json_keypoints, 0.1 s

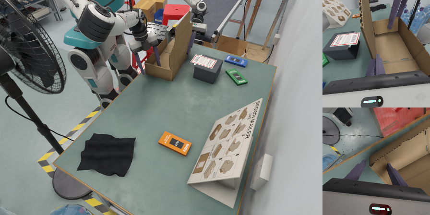R 349 -113 762, 23 -1 -97, 70 69 16, 81. L 487 91 762, -6 -80 -59, -100 8 -1, 2. Base. Camera 664 -867 1390, -21 62 -75, 95 33 0
{"right": {"points": [320.6, -112.2, 878.2, 313.3, -148.4, 753.4, 384.3, -78.3, 769.8]}, "left": {"points": [494.0, 187.7, 833.4, 475.5, 92.1, 762.4, 497.8, 90.2, 762.6]}, "base": [0.0, 0.0, 0.000]}

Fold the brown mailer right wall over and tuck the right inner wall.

{"right": {"points": [321.9, -115.0, 875.3, 324.9, -154.2, 752.7, 381.5, -81.5, 766.3]}, "left": {"points": [491.8, 187.6, 827.2, 473.4, 91.5, 756.9, 493.5, 89.7, 757.0]}, "base": [0.0, -0.1, 0.000]}
